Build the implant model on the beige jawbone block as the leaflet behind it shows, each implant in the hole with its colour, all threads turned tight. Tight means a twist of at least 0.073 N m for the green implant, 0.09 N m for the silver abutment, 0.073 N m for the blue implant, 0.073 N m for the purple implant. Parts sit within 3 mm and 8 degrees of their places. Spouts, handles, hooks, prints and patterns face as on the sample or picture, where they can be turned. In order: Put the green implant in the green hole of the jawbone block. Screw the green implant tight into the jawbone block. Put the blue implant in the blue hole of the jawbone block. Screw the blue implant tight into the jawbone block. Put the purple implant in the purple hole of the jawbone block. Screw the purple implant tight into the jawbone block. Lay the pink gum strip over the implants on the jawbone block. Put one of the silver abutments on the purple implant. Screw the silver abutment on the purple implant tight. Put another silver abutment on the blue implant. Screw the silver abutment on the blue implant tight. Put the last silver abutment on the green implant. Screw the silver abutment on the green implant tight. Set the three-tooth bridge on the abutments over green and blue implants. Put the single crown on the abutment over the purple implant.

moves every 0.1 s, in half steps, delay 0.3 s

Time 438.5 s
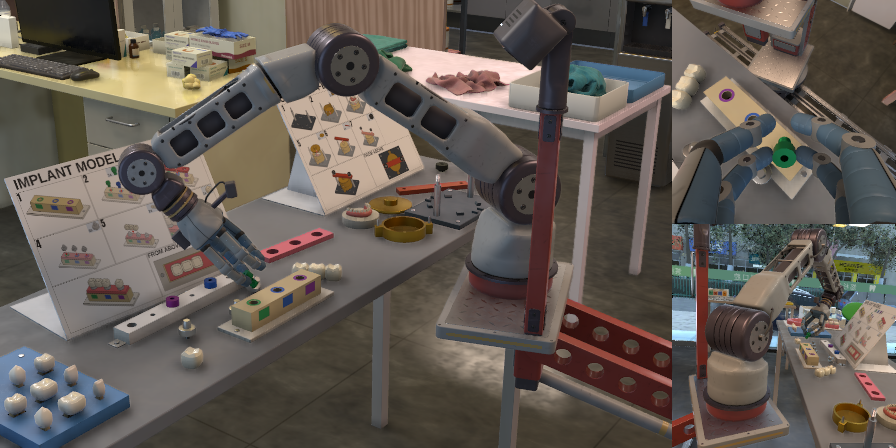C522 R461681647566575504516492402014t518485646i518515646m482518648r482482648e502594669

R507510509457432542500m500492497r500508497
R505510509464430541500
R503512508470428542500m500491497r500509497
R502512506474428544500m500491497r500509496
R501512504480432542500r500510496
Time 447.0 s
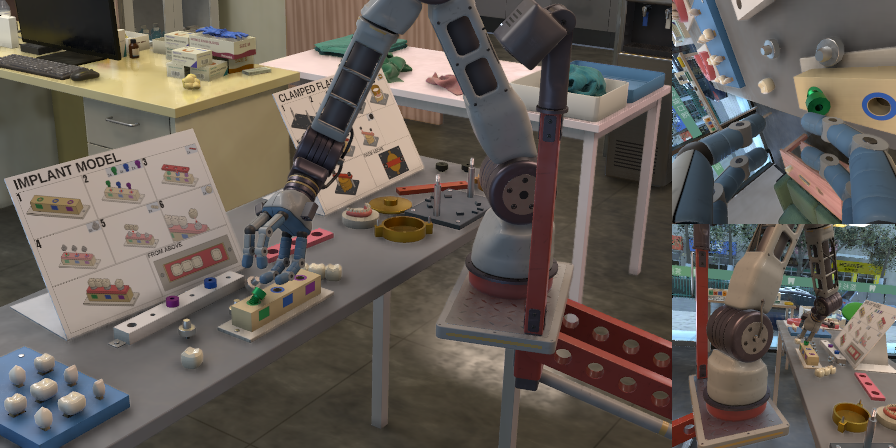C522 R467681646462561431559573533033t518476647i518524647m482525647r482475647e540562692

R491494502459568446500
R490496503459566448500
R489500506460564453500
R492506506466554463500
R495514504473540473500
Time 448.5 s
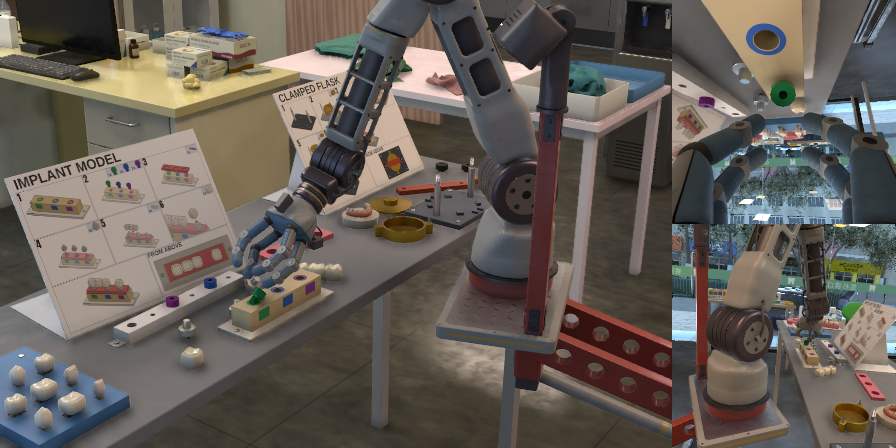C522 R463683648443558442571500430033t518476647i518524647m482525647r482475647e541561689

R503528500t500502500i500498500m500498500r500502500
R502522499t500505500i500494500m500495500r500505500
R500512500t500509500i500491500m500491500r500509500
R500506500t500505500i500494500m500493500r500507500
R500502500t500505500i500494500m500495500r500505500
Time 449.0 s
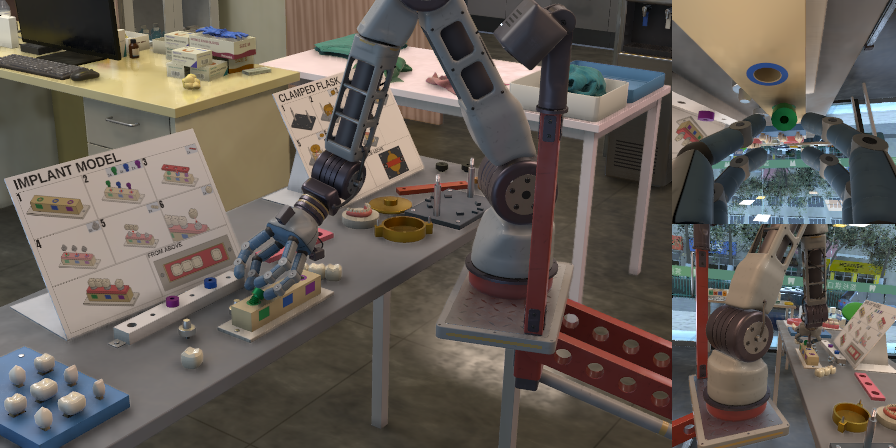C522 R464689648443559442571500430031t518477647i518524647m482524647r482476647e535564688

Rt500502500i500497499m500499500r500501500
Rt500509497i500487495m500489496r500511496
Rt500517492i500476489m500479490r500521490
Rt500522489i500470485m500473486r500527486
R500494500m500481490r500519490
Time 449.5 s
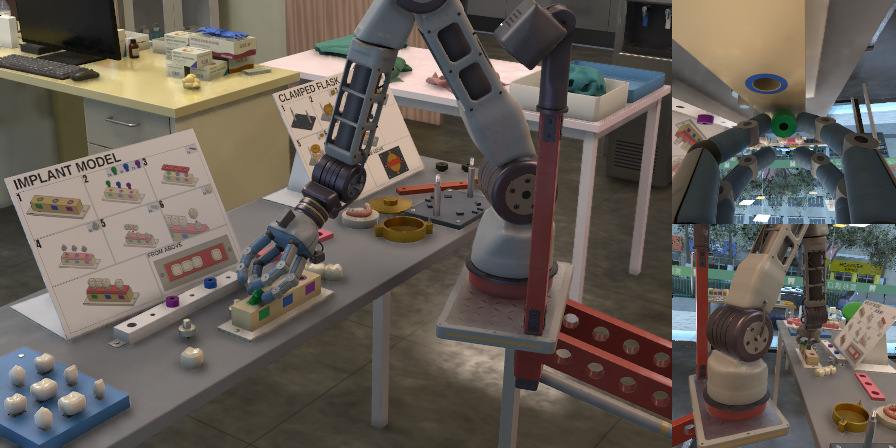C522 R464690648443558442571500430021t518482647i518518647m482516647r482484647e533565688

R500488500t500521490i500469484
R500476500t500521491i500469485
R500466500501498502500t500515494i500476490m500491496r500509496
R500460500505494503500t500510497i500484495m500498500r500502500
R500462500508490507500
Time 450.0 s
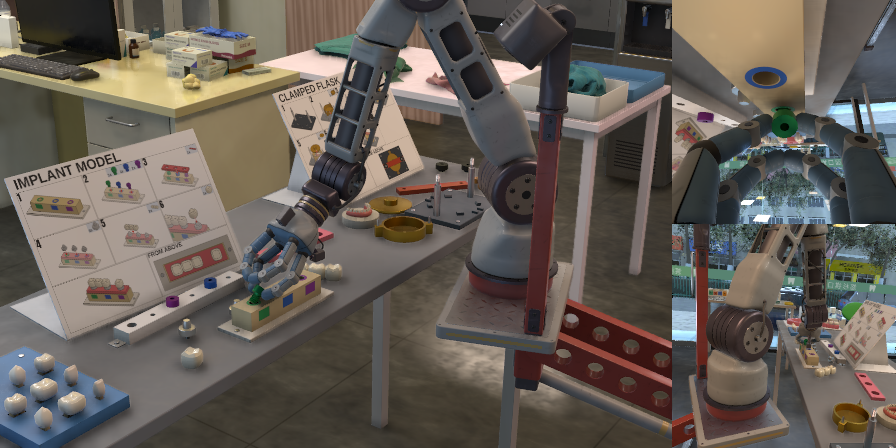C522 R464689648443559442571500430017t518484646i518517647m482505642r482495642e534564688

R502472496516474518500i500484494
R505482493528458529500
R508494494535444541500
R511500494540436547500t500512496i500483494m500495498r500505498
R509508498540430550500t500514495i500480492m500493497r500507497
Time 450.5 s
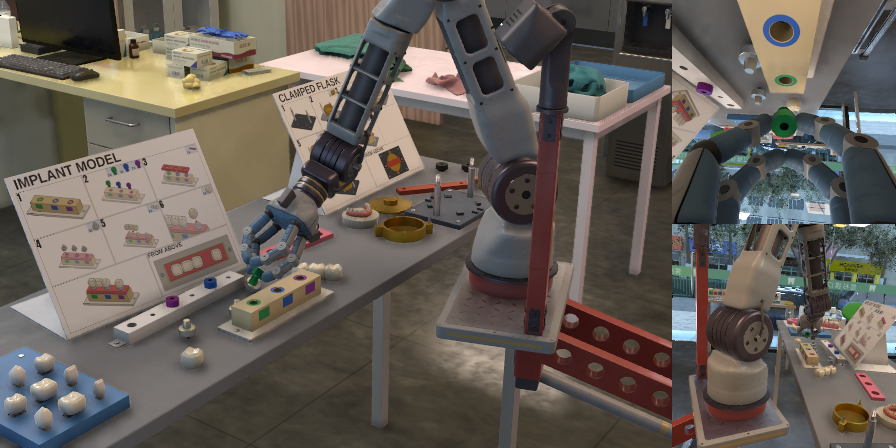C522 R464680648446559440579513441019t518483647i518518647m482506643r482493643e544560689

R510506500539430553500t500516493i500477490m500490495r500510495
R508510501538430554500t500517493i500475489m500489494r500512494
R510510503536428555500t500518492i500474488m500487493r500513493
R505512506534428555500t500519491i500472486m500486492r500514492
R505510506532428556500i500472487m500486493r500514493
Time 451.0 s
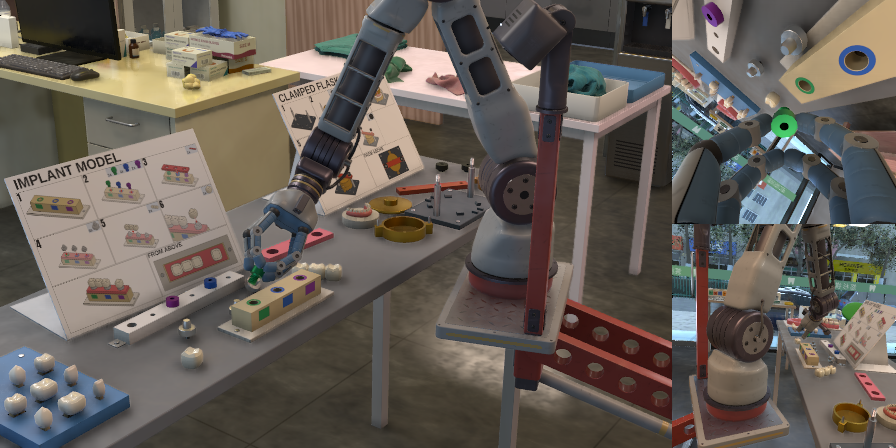C522 R467681647457561433580560504018t518484647i518518647m482506643r482494643e542561691

R503510508532428556500
R500510510530426558500t500520491i500470486m500485492r500515492
R497510510528424557500i500470485m500484491r500516491
R496510511526424558500
R493508511525424557500
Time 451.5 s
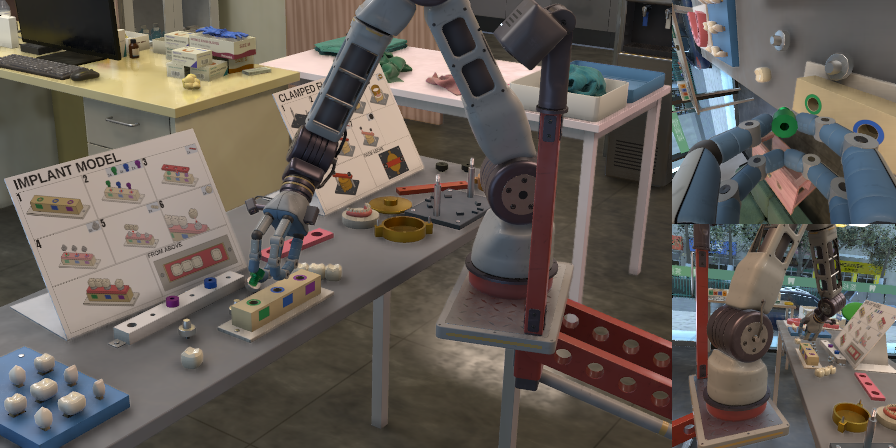C522 R469684648472565429520576562018t519484647i518517647m482505643r482494643e538563693

R490508510523424558500
R487506510522422557500
R486506508520420558500
R484504505519420556500
R482502504516420556500
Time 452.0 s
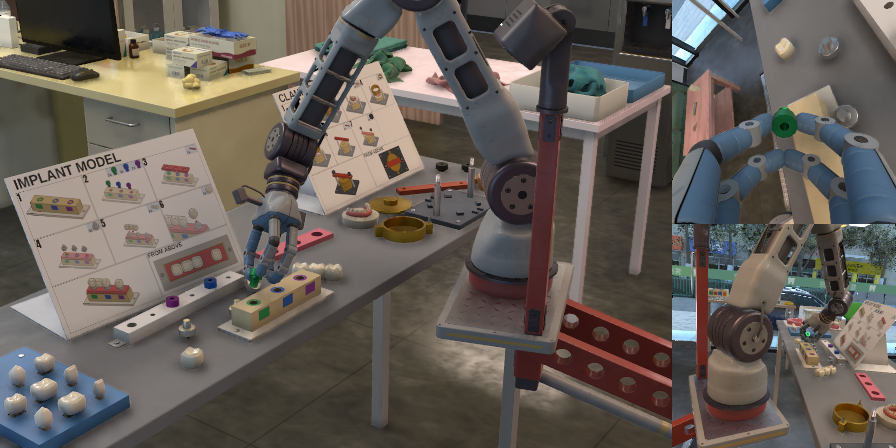C522 R467686651485571431438548562018t519484647i518517647m482505642r482495642e533565694

R481500502516418556500
R482498499515416554500
R482496497514414553500
R483496495513412551500
R485496491513412551500
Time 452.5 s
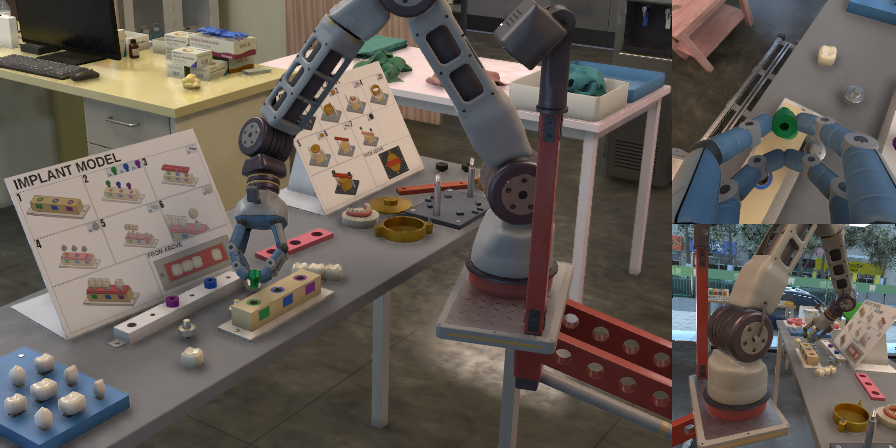C522 R463687652497578437400498502018t519484647i518517647m482505642r482495642e529567693

R486496488511412550500
R487494487512410547500
R490494485510408545500
R493492482510406545500
R496494482511406543500
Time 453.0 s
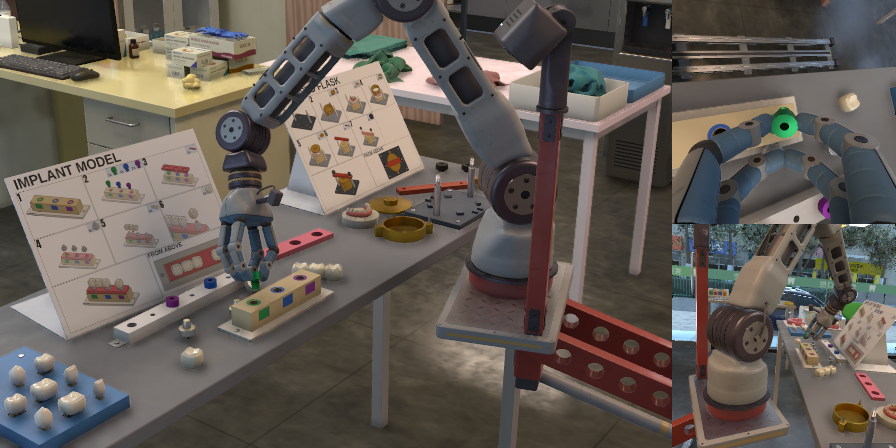C522 R459686651505586449439462431018t519484647i518517647m482505642r482495642e527569689

R498494481511404540500
R501496482511404537500
R506496482512402534500
R509498483511402533500
R512500486511400530500
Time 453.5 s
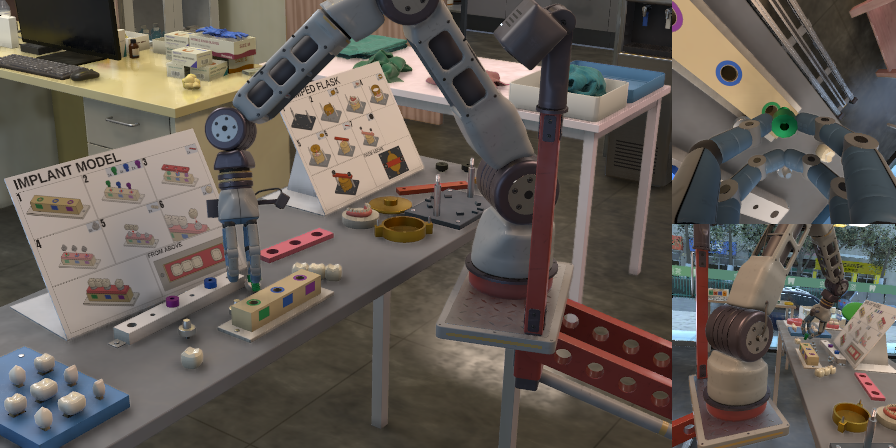C522 R458685647508593465528464411018t519484647i518517647m482505642r482495642e527569683

R513500487514400527500
R513502490514402524500
R512506493513410520500
R512510496511428514500
R509514498510448510500
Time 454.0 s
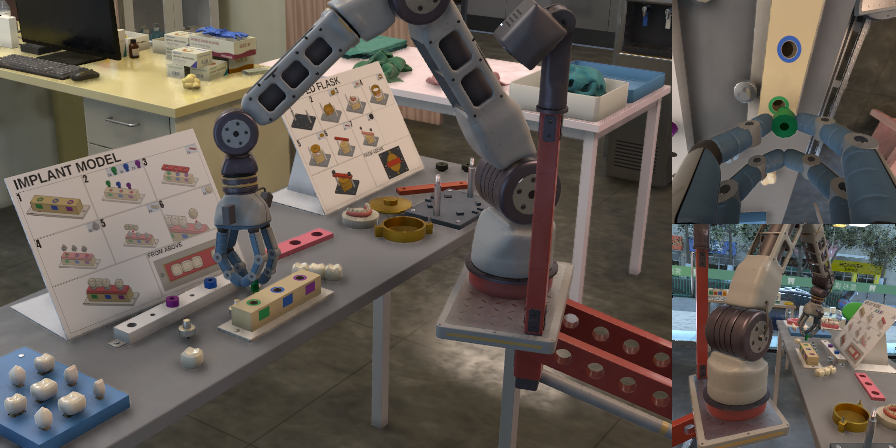C522 R461684643505598483594489467018t519484647i518517647m482505642r482495642e530568677

R504514499505470506500t500517492i500474488m500488494r500512494
R503512500t500511495i500482493m500496498r500504498
R501506502500498500500t500509497i501485495m500499500r500502500
Rt500510496m500498499r500502499
Ri501484494r500503499
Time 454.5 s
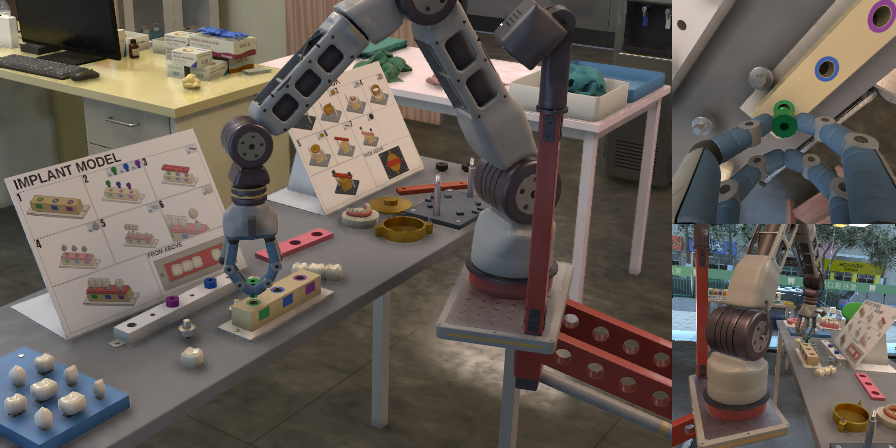C522 R463687642501600493599500516018t519484647i518517647m482505643r482494643e532567674

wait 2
R499502498500502500500
R499504498499504498500
R500506497497504500500
R499506498497504500500
R500508500
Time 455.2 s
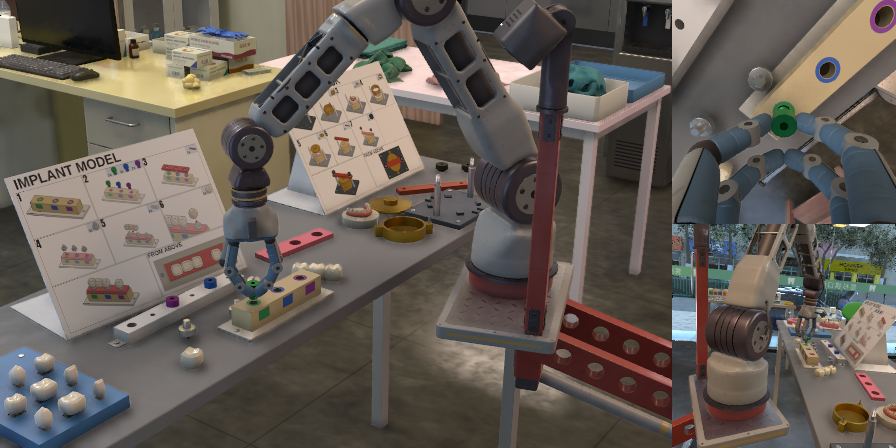C522 R463688642501600493599500516019t519483647i518518647m482506643r482493643e532568674

R500510500
R502512499
R500514500
R500510500
R500506500500502500500
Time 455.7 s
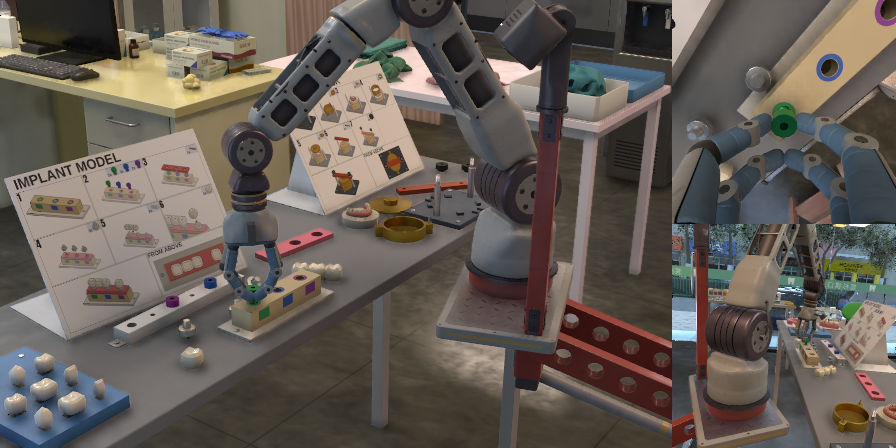C522 R463690642501600491599500514019t519483647i518518647m482506643r482493643e531568674

R499504498500512500500
R494504499500528500500
R490502500500564500500t500513495i501481493m500494497r500506497
R487502503500598500500t500515494i501478491m500491496r500509496
R485504504500614500500t500517493i501475489m500488494r500512494
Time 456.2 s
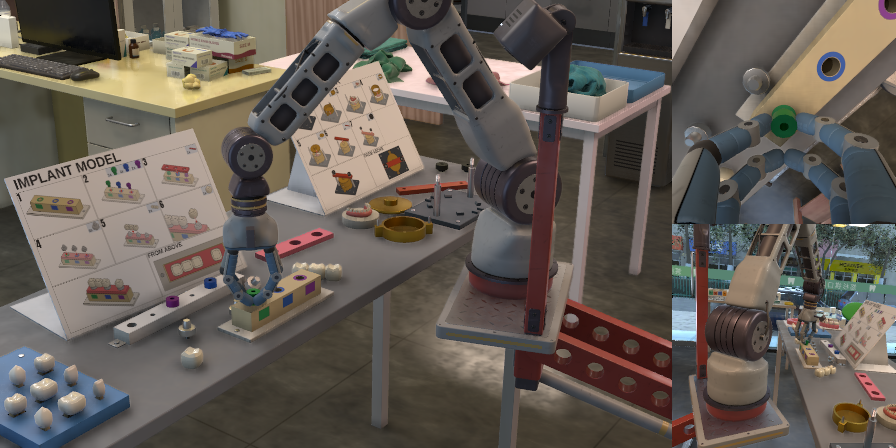C522 R462692642501600491600500508018t519483647i518518647m482506643r482493643e530569673

R486504508501614502500t500520491i501471486m500485492r500515492
R487502510501612502500t499521490i501469484m500483490r500517490
R490502513501614502500i501469484
R493502513500614500500i501469485m500483491
R496502514501614502500i501469485
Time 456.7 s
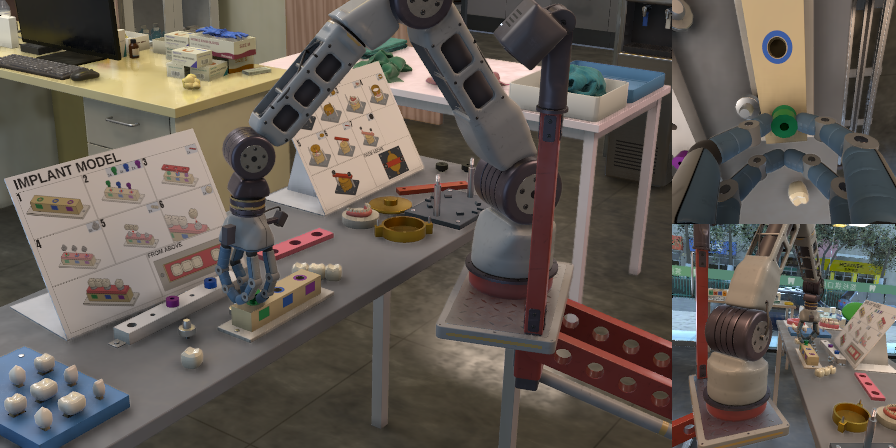C522 R459692644494600494569500428018t519484646i518517647m482505642r482495643e530569673

R497502515501614502500
R500500516501616502500
R504500515501618502500
R508500514501620502500
R509500511501620502500
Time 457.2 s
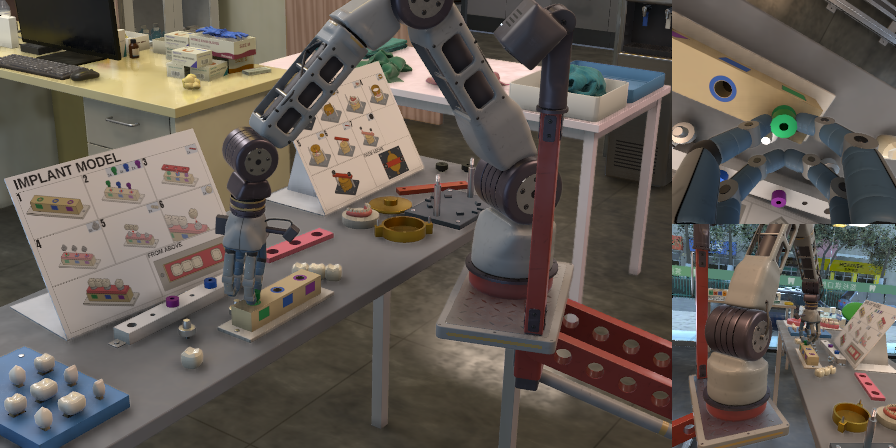C522 R458692648492600502475500403017t518484646i518517646m482505642r482495642e531569673

R512502508501618502500
R512502506501618502500
R515500503500620500500
R514500499500620500500
R515502496500618500500
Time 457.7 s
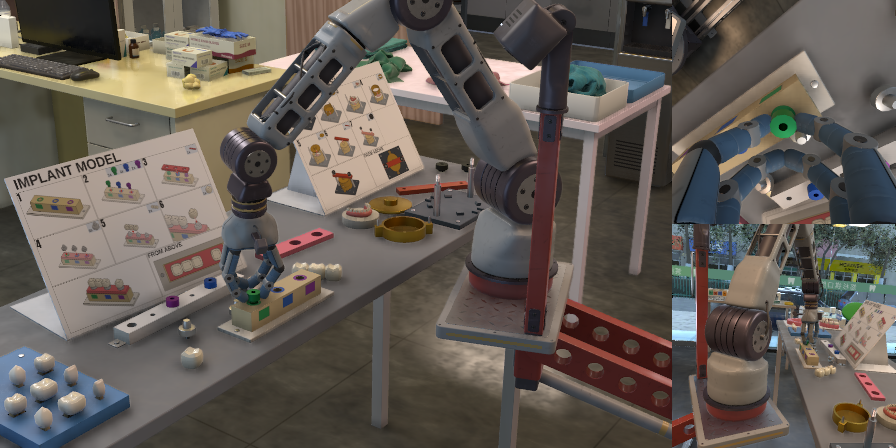C522 R461692651498600509403500475017t518483646i518516646m482505642r482495642e530569672

R512502493503618500500
R511500491502620499500
R508502488500620500500
R506502485501620502500
R503502485503618500500
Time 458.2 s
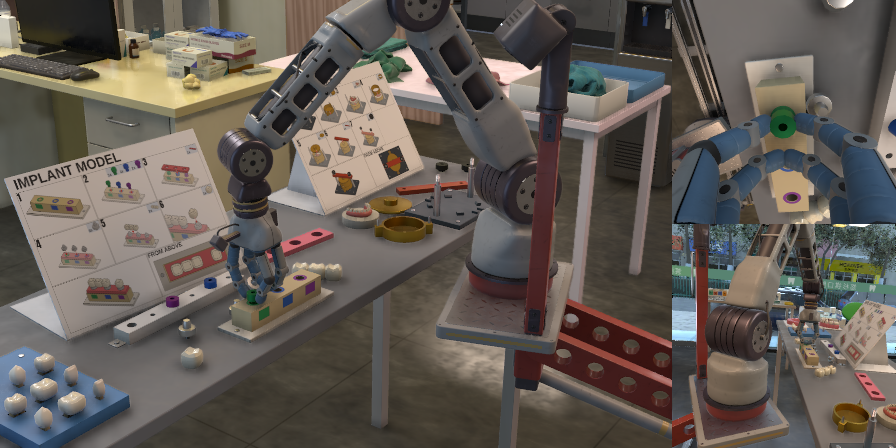C522 R465693649507600506432500573017t518483646i518516646m482505642r482495642e529570672

R500502484500618500500
R496502485500620500500
R493500485500620500500
R490502487500608500500
R490502490500592500500t501520491i500473487m500485492r500515492
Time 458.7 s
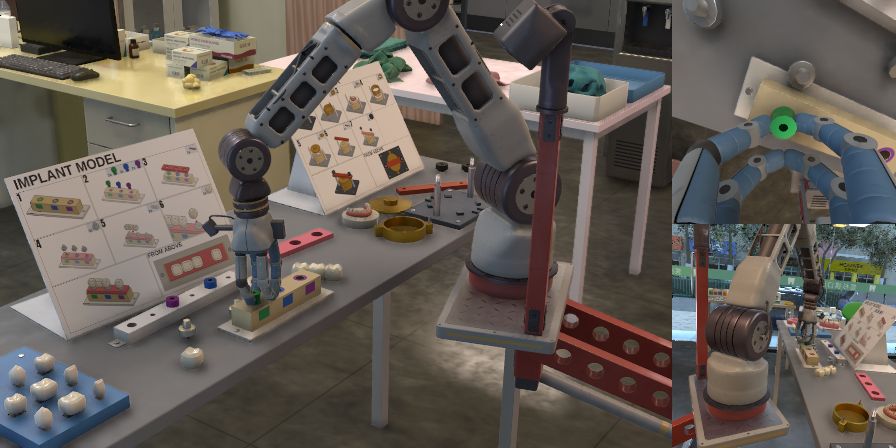C522 R466693645508600497531500595017t518483646i518516646m482505642r482495642e529570673

R492500493500566500500t500509497i500487496m500493497r500507497
R495498497500538500500t500499500i500499500m500500501r500500501
Ri500500499m500501500r500499500
R500500500500504500500t500499500i500500499
Rt500499500i500500499m500500499r500500499
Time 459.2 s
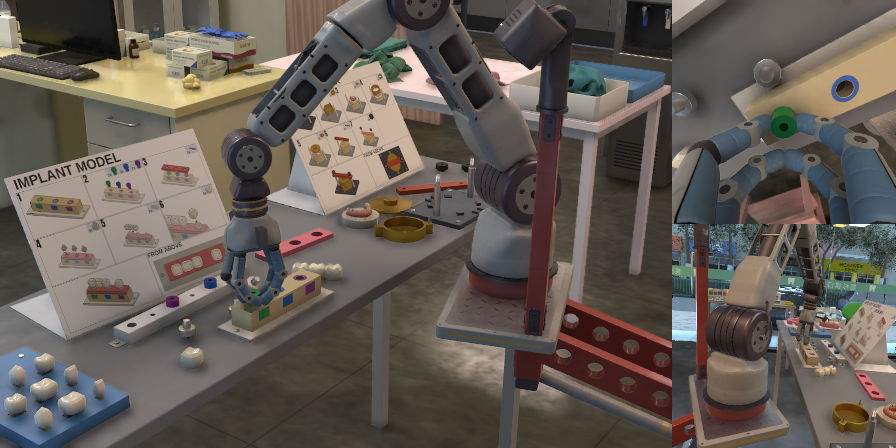C522 R464693643504600492590500544018t518483646i518517647m482506643r482494643e529569673

Rt500498500i500501500m500501500r500499500
Rt500495500i500504500m500507501r500493501
Ri500505500m500511502r500489502
Rt500497500i500503500m500512503r500488503
R500500500500498500500t501500500i500501500m500509502r500491502
R504494502499464498500m500506502r500494502
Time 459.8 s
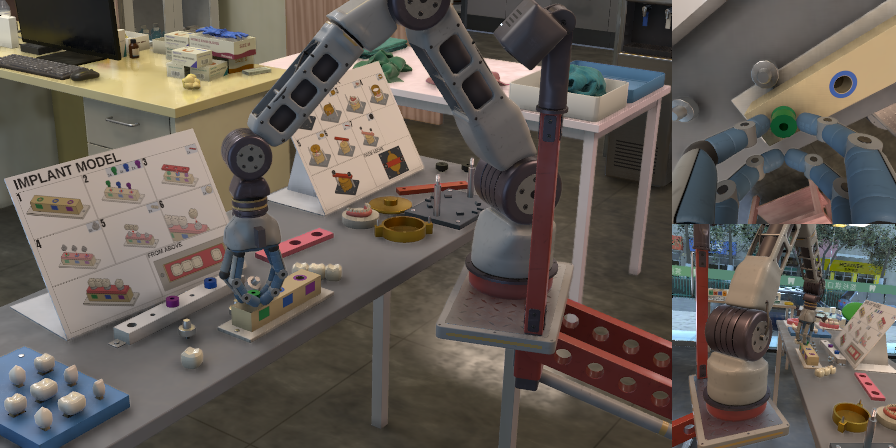C522 R464693643504600492592500540025t518479647i518520647m482509643r482491643e530569673

R508486507498418497500
R509486511498388497500
R508494514498378497500m500501500r500499500
R507498515498376497500m500501500
R502500516498378497500
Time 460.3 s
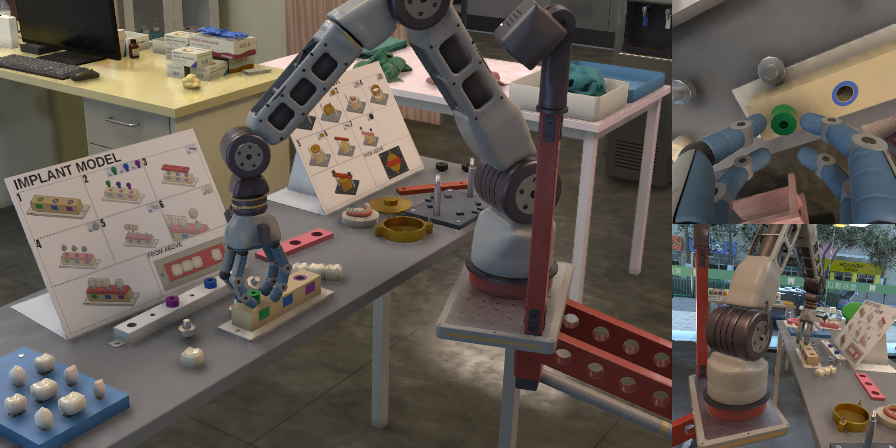C522 R465691643507599492577500564030t519477647i518523647m482521646r482478646e529569673

R500500516499378496500
R495500517500378497500
R493500513500378497500
R489500512500378497500
R486500508500376500500
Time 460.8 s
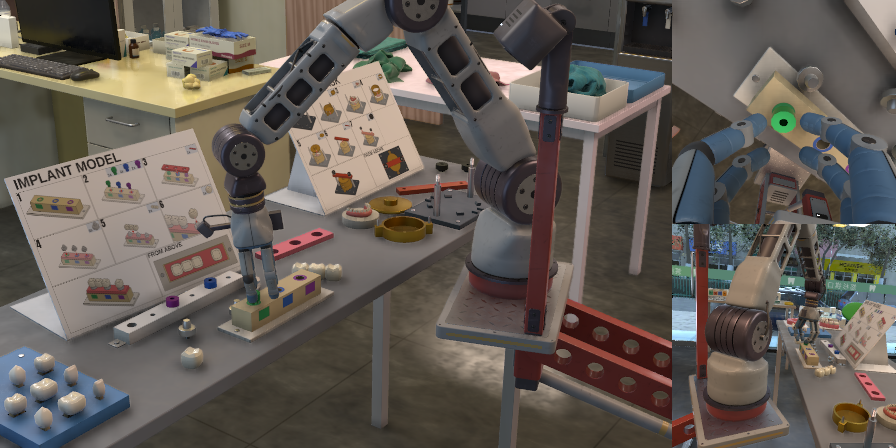C522 R466690647513599503479500598030t519477647i518523647m482522647r482478647e528570672

R485500507500378500500
R485500504500378500500
R484502500499378498500
R486498496499378498500
R487500493499378498500
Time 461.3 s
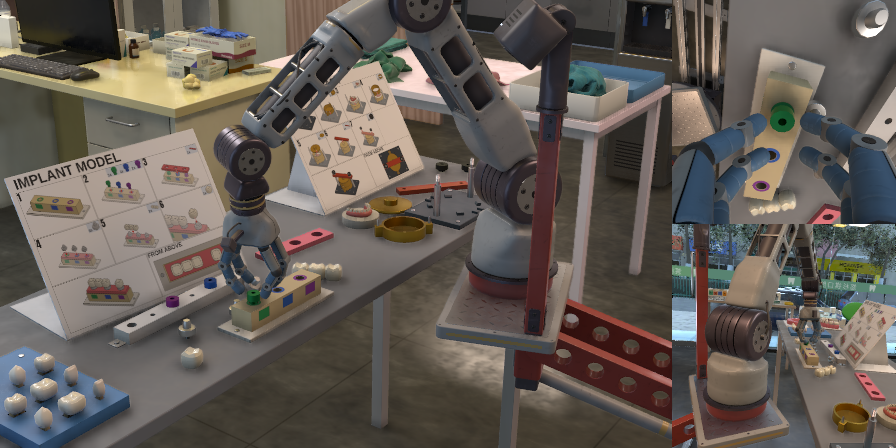C522 R463690650503599514403500525030t519477647i518523647m482523647r482478647e530570671

R490500490498380501500
R491502489498384501500
R493500488500390500500
R494500487500392500500
R499500486499394498500
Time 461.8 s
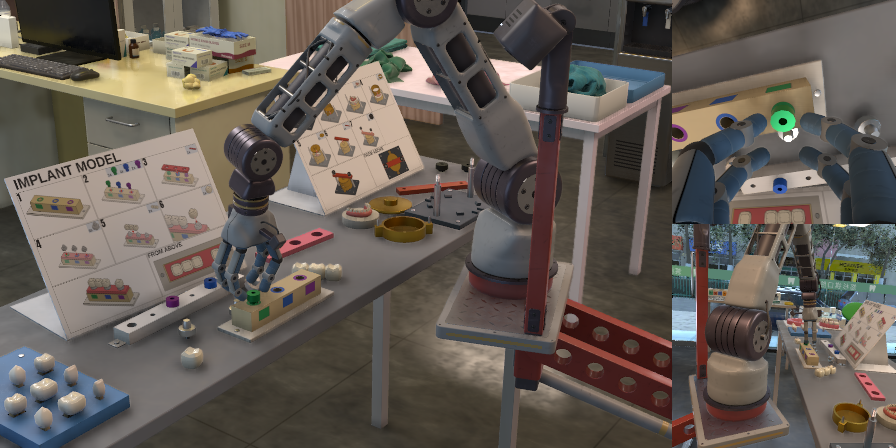C522 R459690649490599509434500425030t519477647i518523647m482523647r482478647e533568672

R503500488499396498500
R503500488500396500500
R507500489500396500500
R508500488499394498500
R511502491499392498500
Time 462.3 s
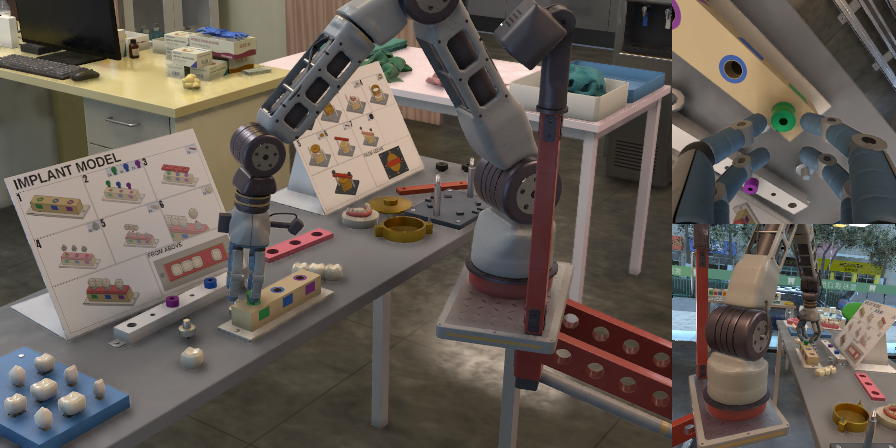C522 R458690645487599497524500403030t519477647i518523647m482523647r482478647e533567674

R512504493497390500500
R512504496498398501500t500503500i500497500m500497500r500503500
R510506497500418500500t500506500i500495500m500495500r500505500
R507506499500446500500i500495500
Rt500506500i500495500m500495500r500505500
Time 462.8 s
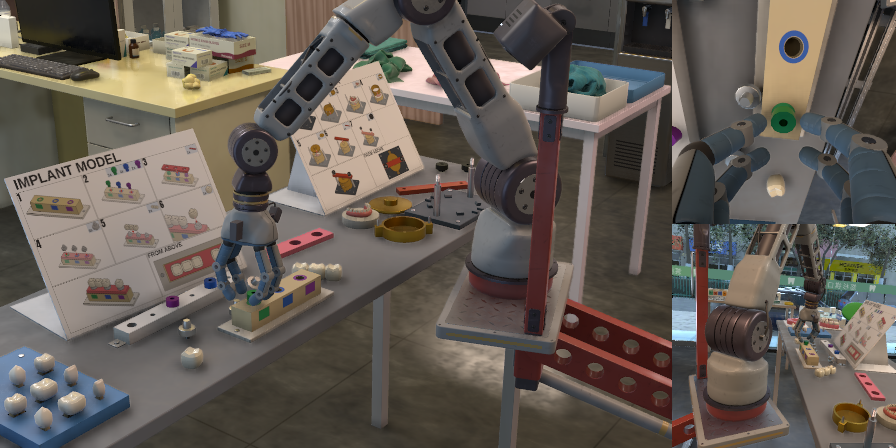C522 R461691643495599487593500464030t519477647i518523647m482523647r482478647e532568675

R498502501500508500500t500501500i500498500m500495500r500505500
R494502499500540500500t500503499i500496499m500497499r500503499
R493502501500566500500t500511495i500484493m500487494r500513494
R490502503500588500500t500518492i500474488m500478489r500522489
R488502504500600500500t500521490i500471486m500476487r500524487
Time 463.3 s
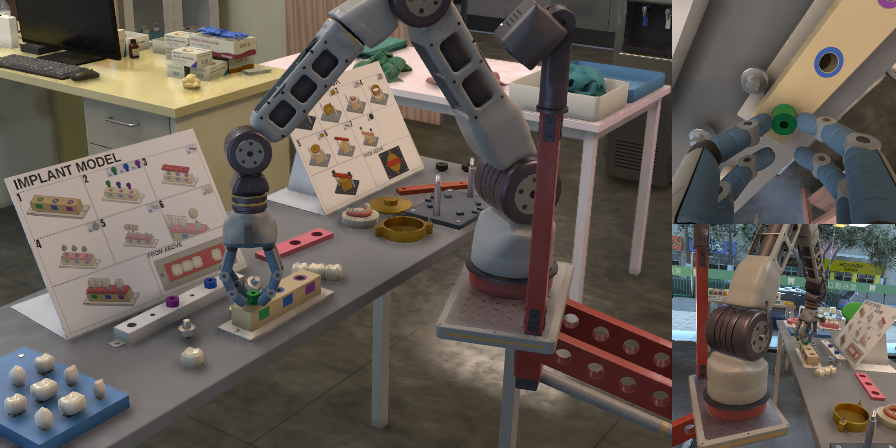C522 R462692642500599486600500501021t519482647i518519647m482516647r482484647e530568675

R489500509503604500500t500521490i500471486m500483491r500517491
R490500510503606500500
R493500511501604502500r500516492
R494500512500604500500
R497500512500604500500
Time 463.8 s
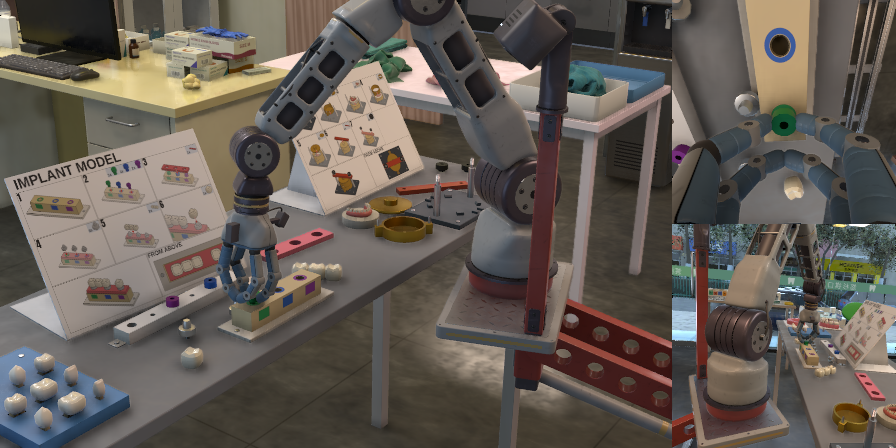C522 R459692643491599490573500432017t519484646i518517646m482505642r482495642e532568674

R500500513500606500500
R503500513501608502500
R506500513501612502500
R507500512501614502500
R510500510500616500500
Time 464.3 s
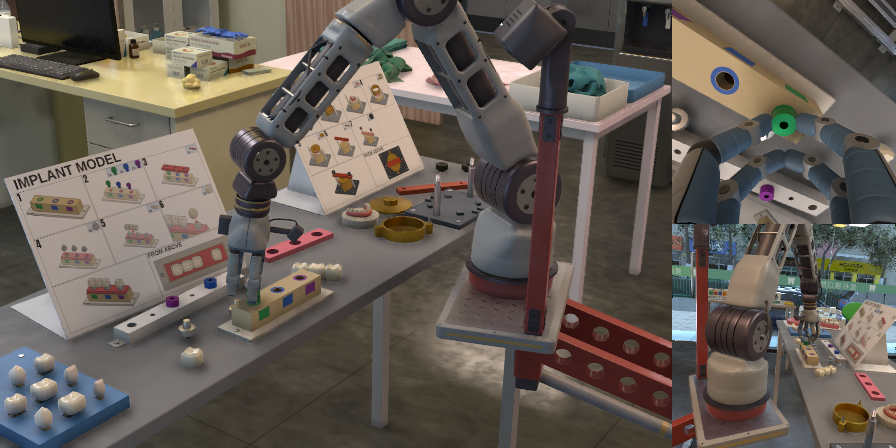C522 R458692647487599501488500401017t519484646i518517646m482505642r482495642e532568673

R512500508500620500500
R514500504500624500500
R514500502500626500500
R514500499500626500500
R513500494503626500500
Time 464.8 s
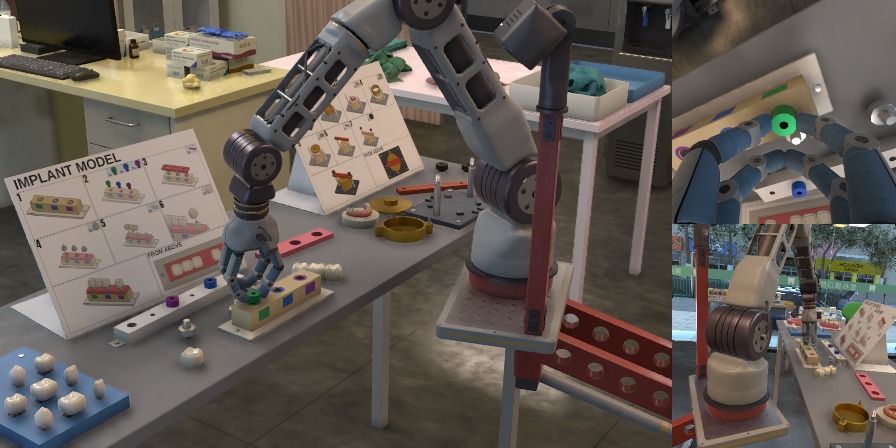C522 R460692650494599512409500459017t519484646i518517646m482505642r482495642e531569671

R511500491503624500500
R510500490500624500500
R507500487498626501500
R505500483501626502500
R500500484501626502500
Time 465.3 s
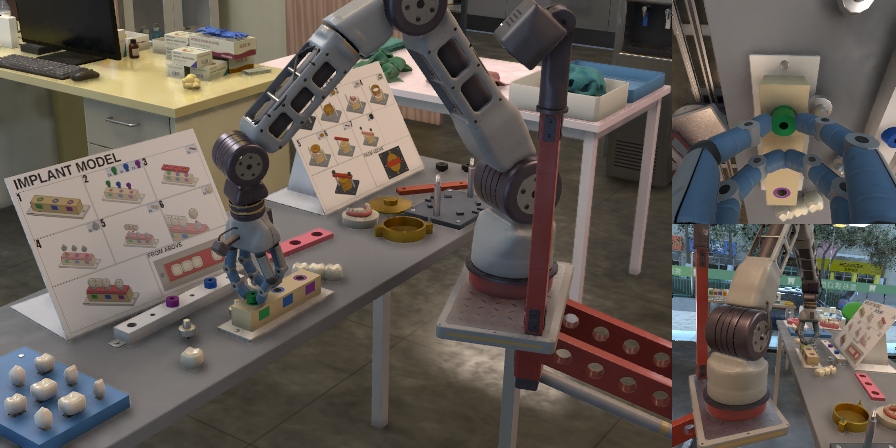C522 R465692650509599511423500564017t519484646i518517646m482505642r482495642e527571670

R498500484500624500500
R493500485500624500500
R492500486500624500500
R491500489501614502500
R489500493501596502500t500519492i500474488m500485493r500514493
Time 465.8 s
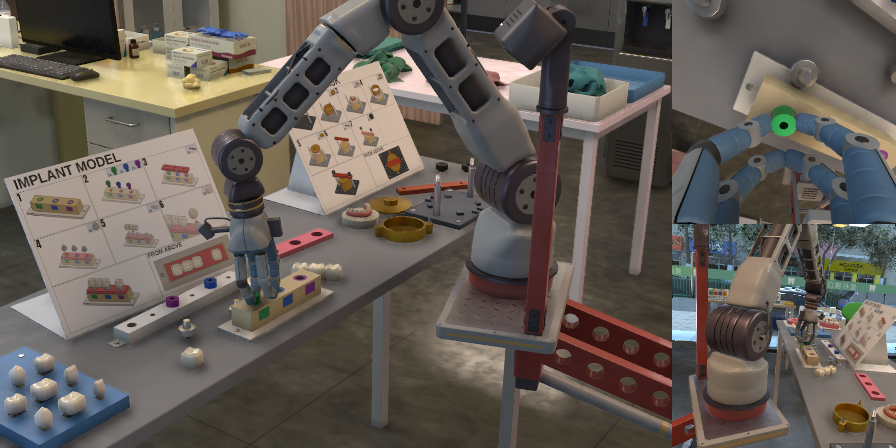C522 R466693645514599497525500597017t519484646i518517646m482505642r482495642e527571673

R492500496500566500500t500509497i500488496m500493497r500507497
R496498498500536500500t500499500i500499500m500499500r500501500
R497498500500516500500i500501500m500501500r500499500
R500498500
Rt500500499i500500499m500501499r500499499
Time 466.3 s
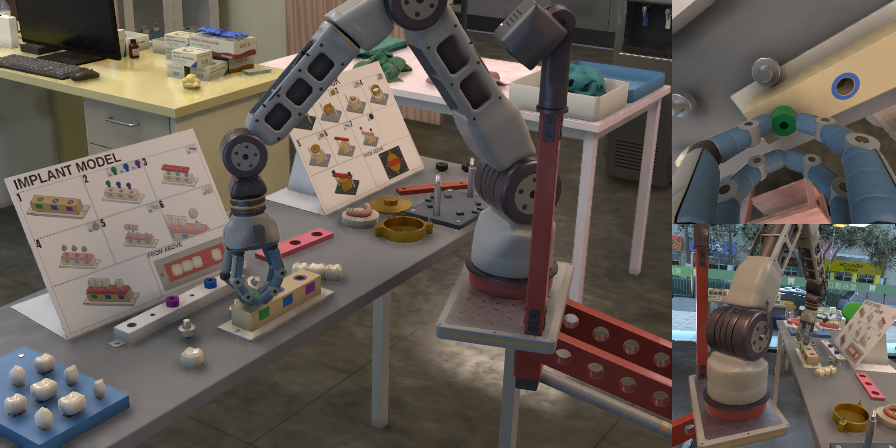C522 R464693643506599487592500540018t519484646i518517646m482506642r482495642e528570674

Rt500499499i500501499m500501499r500499499
R500500500t500496500i500504500m500506501r500494501
Rt500495500i500505500m500511503r500489503
R500500500500498500500i500503501m500512504r500488504
R504494502500464500500t500499500m500509503r500490503
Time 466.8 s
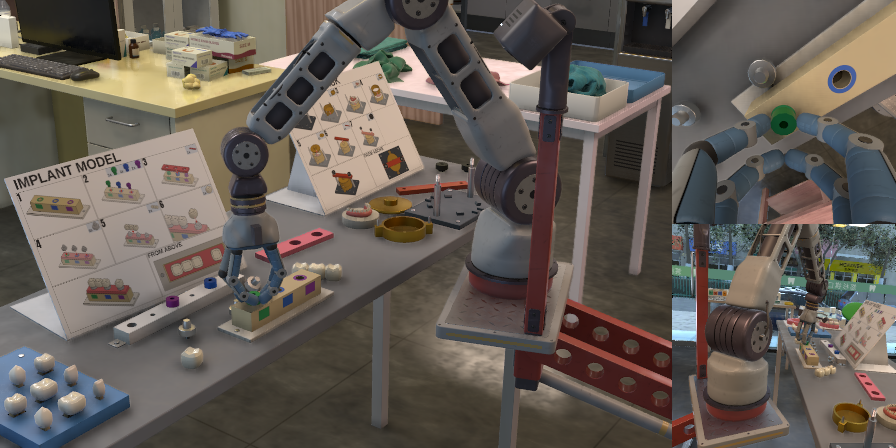C522 R463692642505599487594500534023t519481646i518520646m482508642r482492642e529569674

R509488505500416500500m500506502
R510488510500386500500i500499500
R510496513500378500500r500498501
R507500515499376498500
R502500516499376498500m500501500
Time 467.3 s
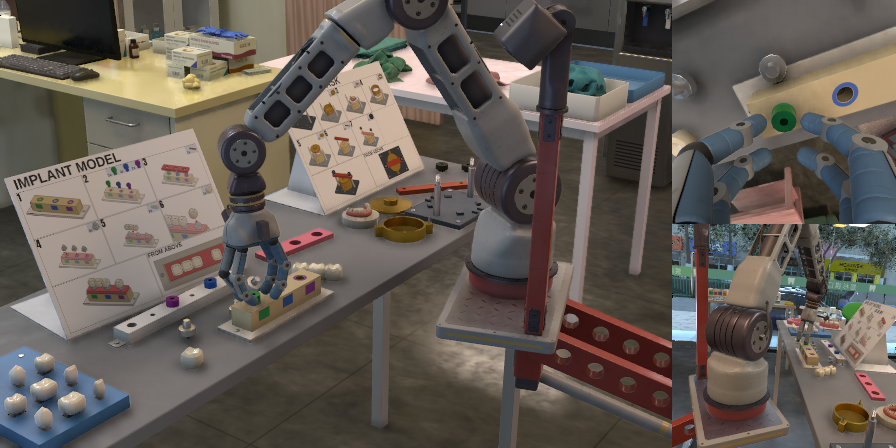C522 R465691643509599490575500567031t519477646i518523647m482521646r482479646e529569674

R500500516499376498500
R497500515500376500500
R493500513500376500500
R490500513499376498500
R487500510499376498500
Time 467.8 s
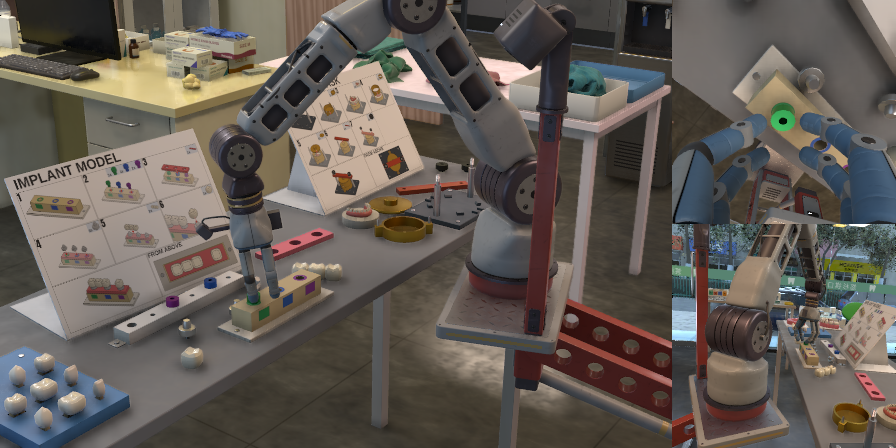C522 R466690648514599504473500596030t519477646i518523647m482523647r482477647e528571672

R486500508500376500500
R485500504500376500500
R484502500499376498500
R483500495499376498500
R487500493499376498500
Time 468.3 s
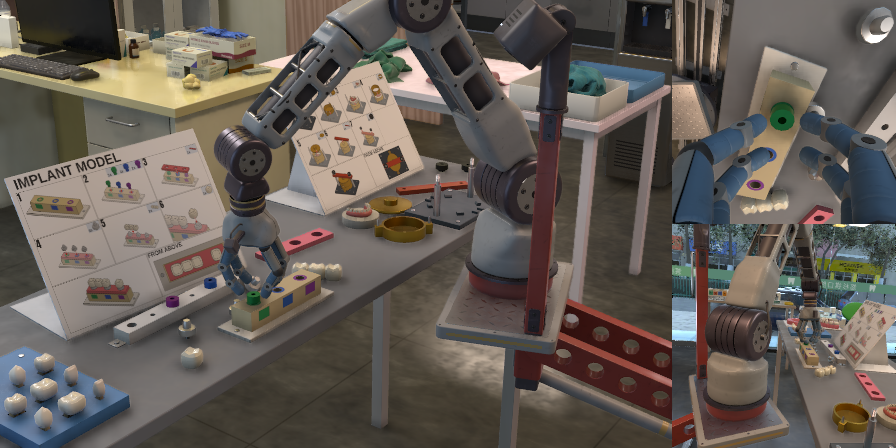C522 R463690651502599514402500518030t519477646i518523647m482523647r482477647e529570671

R488500492500380500500
R491500489500384500500
R494500487499388498500
R496500485499390498500
R497500487499392498500
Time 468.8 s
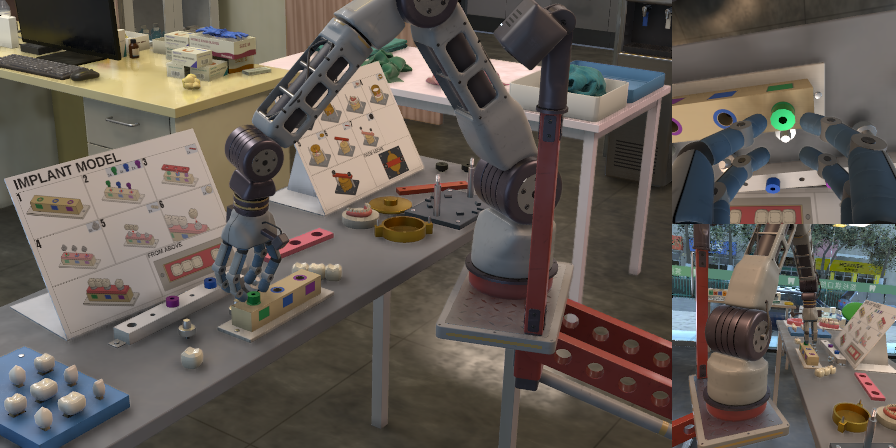C522 R459691649489599509440500420030t519477646i518523647m482523647r482477647e532568672

R503500488499394498500
R503500488498396501500
R506500488498396501500
R510500490499396498500
R511502491499394498500
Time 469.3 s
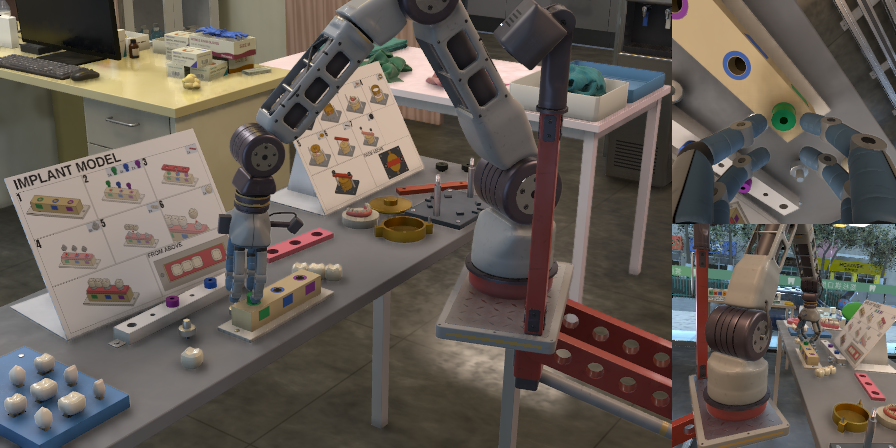C522 R458691645487599496532500405030t519477646i518523647m482523647r482477647e533567674

R512504493500390500500
R513506494500396500500t500501501i500497500m500498500r500503500
R510506497500416500500t500505501i500495500m500495500r500506500
R506506501500442500500t500505500i500495500
R503504500t500506500i500495500m500495500r500506500
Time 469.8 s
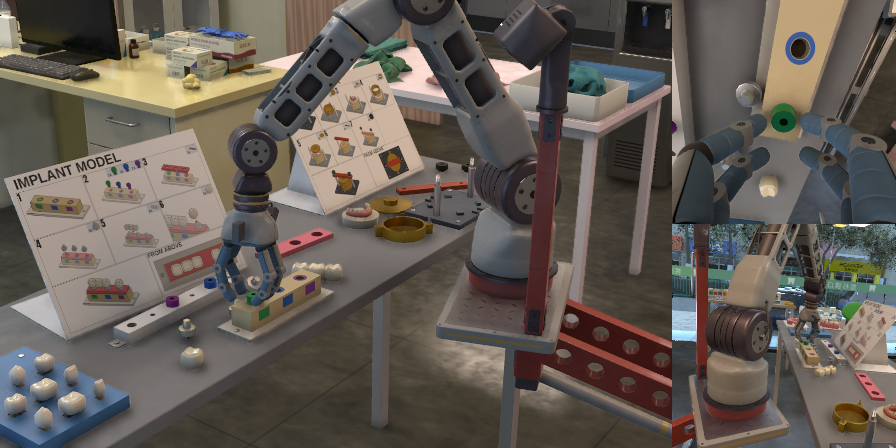C522 R461691642496599487596500471030t519477646i518523647m482523647r482477647e532568675

R500502500500506500500t500506500i500499500m500495500r500505500
R494502499500538500500t500502499i500497499m500498499r500502499
R493502501500562500500t500509496i500486495m500488496r500512495
R490502503500586500500t500516492i500475489m500479490r500522489
R488500504500600500500t500521490i500470485m500475487r500526486
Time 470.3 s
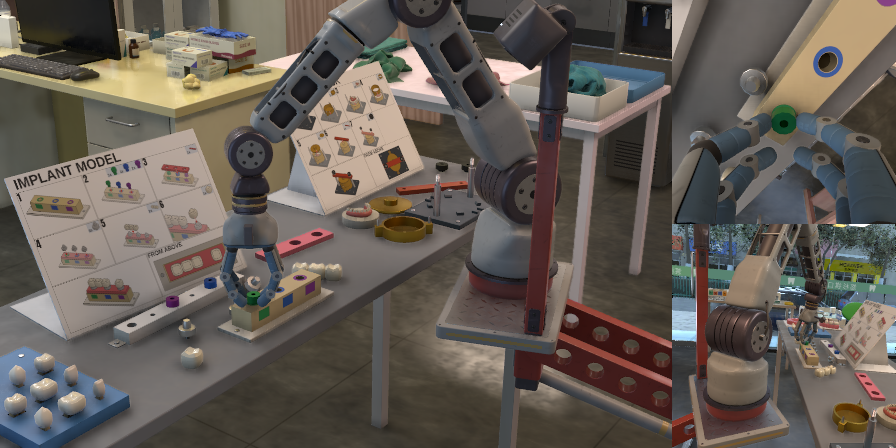C522 R462692642500599487600500499021t519482648i518519647m482516647r482485647e530568675

R489500509500604500500i500471486m500482490r500518490
R490500510501604502500t500521491i500470486m500482491r500517491
R493500511501604502500
R494500512501604502500
R496500514500606500500
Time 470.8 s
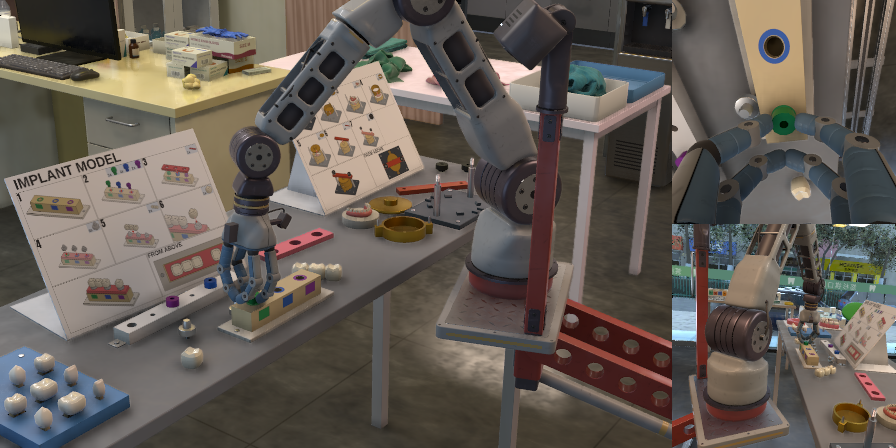C522 R459692644490599491568500426018t518484646i518517646m482506642r482496642e532568674

R498500514500608500500
R501500514501608502500
R504500512501610502500
R507500512500612500500
R509500511500616500500
